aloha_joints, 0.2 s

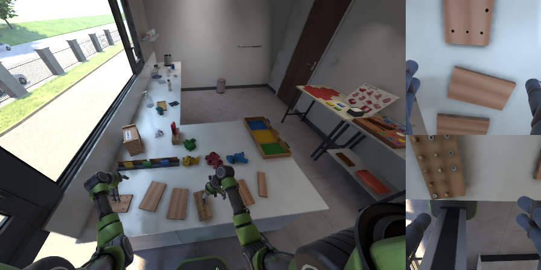R joints -9 2 98 38 -105 101, 433 -109 1014, -13 -8 -99, 17 -98 5, 106, tips 0 -62 145, 12 61 147, -12 61 147. L joints 32 15 82 26 -66 138, 557 461 1015, 0 0 -100, 99 -11 0, 126, tips 0 75 145, 12 -74 147, -12 -74 147. Torso joints 845. Base. Head -6 43. Camera 115 -9 1856, 72 -7 -69, -10 -99 0
[0.551, 0.256, 1.439, 0.446, -1.153, 2.411, 1.00, 0.000, 0.075, 0.145, 0.012, -0.074, 0.147, -0.012, -0.074, 0.147, -0.153, 0.042, 1.710, 0.668, -1.833, 1.763, 0.84, 0.000, -0.062, 0.145, 0.012, 0.061, 0.147, -0.012, 0.061, 0.147, 0.845, 0.000, 0.000, 0.000, -0.103, 0.756]

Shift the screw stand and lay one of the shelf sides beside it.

[0.550, 0.257, 1.436, 0.446, -1.151, 2.411, 1.00, 0.000, 0.075, 0.145, 0.012, -0.074, 0.147, -0.012, -0.074, 0.147, -0.152, 0.043, 1.706, 0.668, -1.831, 1.761, 0.84, 0.000, -0.062, 0.146, 0.012, 0.061, 0.147, -0.012, 0.061, 0.147, 0.845, 0.000, 0.000, 0.000, -0.103, 0.756]
